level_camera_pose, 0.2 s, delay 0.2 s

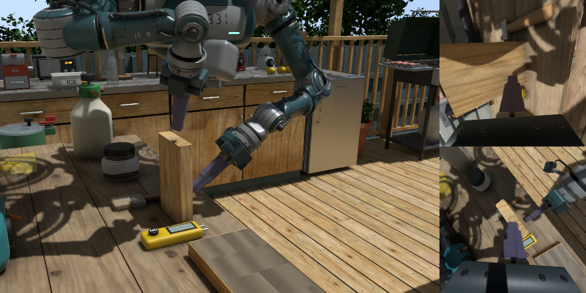R -84 213 854, -16 88 44, 94 28 -22, 0. L -50 361 878, -72 61 -33, 54 79 28, 0. Camera 431, 0 29 96, 100 -1 0
R479553464484588544594528478000 L487590470428561467554579528000

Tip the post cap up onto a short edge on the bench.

R482547468497588548594518472040 L499590476428561467554579528040
